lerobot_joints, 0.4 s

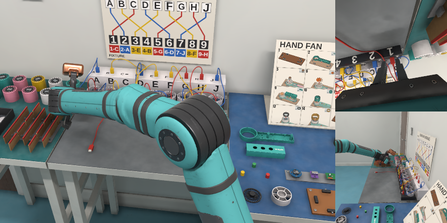R joints -16 24 90 -65 47 92, 984 112 857, 66 -50 -56, 60 80 0, 24. Base. Camera -111 387 1607, 70 -39 -59, -49 -87 0
{"j1.pos": -16.1, "j2.pos": 24.0, "j3.pos": 89.6, "j4.pos": -65.0, "j5.pos": 47.2, "j6.pos": 92.3, "grip.pos": 22, "forward.pos": 0.0, "left.pos": 0.0, "turn_left.pos": 0.0}

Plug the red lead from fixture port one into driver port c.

{"j1.pos": -15.0, "j2.pos": 21.7, "j3.pos": 86.4, "j4.pos": -34.6, "j5.pos": 53.3, "j6.pos": 68.1, "grip.pos": 22, "forward.pos": -0.1, "left.pos": 0.0, "turn_left.pos": 0.0}
